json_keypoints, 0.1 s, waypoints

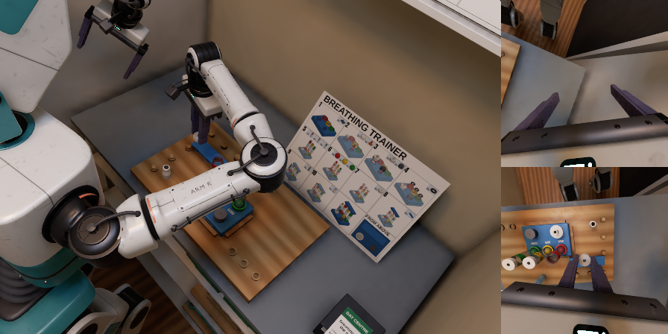R 468 -128 186, 1 1 -100, 42 91 1, 29. L 455 194 271, -12 44 -89, -30 84 45, 128. Base. Camera -121 -554 993, 57 25 -78, 55 -82 14
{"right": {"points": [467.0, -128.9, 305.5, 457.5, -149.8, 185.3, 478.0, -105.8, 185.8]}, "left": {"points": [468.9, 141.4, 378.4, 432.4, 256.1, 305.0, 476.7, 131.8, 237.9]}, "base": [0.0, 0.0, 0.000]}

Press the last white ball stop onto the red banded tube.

{"right": {"points": [451.4, -192.9, 325.5, 438.8, -205.5, 205.6, 463.7, -180.6, 205.5]}, "left": {"points": [468.7, 141.3, 378.4, 433.0, 256.3, 305.1, 476.1, 131.7, 237.9]}, "base": [0.0, 0.1, 0.000]}
